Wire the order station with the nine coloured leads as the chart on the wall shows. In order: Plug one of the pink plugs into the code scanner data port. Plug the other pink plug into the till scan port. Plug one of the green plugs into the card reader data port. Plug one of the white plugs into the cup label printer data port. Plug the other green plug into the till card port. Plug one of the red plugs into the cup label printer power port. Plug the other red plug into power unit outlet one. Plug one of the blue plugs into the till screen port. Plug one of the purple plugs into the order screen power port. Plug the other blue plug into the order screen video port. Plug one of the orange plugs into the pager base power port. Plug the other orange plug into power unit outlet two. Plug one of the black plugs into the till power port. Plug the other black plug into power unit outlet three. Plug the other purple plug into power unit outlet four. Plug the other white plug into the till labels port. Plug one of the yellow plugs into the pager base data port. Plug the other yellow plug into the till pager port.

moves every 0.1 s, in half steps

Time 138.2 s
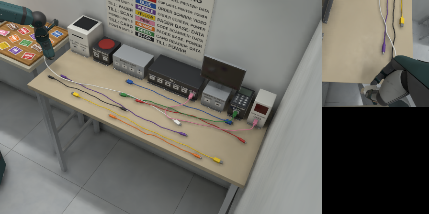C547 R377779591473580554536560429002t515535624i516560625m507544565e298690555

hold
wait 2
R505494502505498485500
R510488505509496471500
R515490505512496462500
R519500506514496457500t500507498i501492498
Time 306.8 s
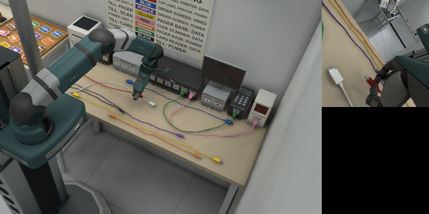C547 R493783528484598515455506411000t518536605i519557608m507545562e460680494

R463424526524464502500t500509496m500500501
R454426532526460501500t501511494i502489493
R449440535524458502500t501513493i502487492
R444456539524456502500t502515492i502485491
R439472543522454501500t503516491i500484489
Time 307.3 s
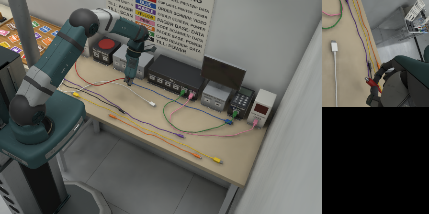C547 R480766538474592529490528404000t517536605i520557608m507546563e447660491

R435484545522454501500t504518489i503482487
R435498545522454501500t503518489i504482488
R437508544520454501500
R441520543520454501500
R445532543521454499500
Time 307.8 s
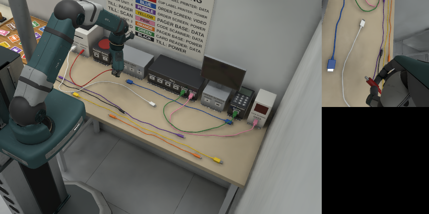C547 R461766551460586532530545416000t518536605i519556608m507546563e436655494

R450548539521454499500
R459564538521454499500
R469578545522456496500
R481582554522458496500
R503562561518468496500
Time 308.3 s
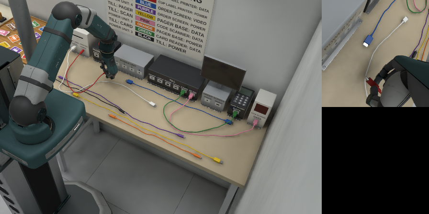C547 R451781562449581529559557443000t518536605i519556608m507546563e433663502

R521540565512480498500
R527522558508488497500
R525512546506494498500
R518504525504498499500
hold
